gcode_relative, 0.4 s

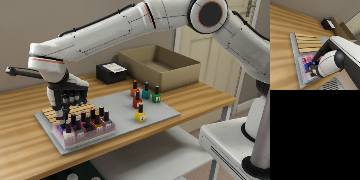R 349 616 99, 2 0 -100, 87 -49 1, 2, tips 22 50 177, 23 82 179, 9 64 89, -15 61 79, -31 60 72. Camera -487 717 593, 83 -35 -43, -37 -93 4

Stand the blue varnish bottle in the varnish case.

G91 G1 X0.1 Y0.4 Z-0.9 A0.0 B0.0 C0.0 S5.5
M100 (thumb) -1.7 -13.8 3.0
M100 (index) -1.6 13.0 3.3
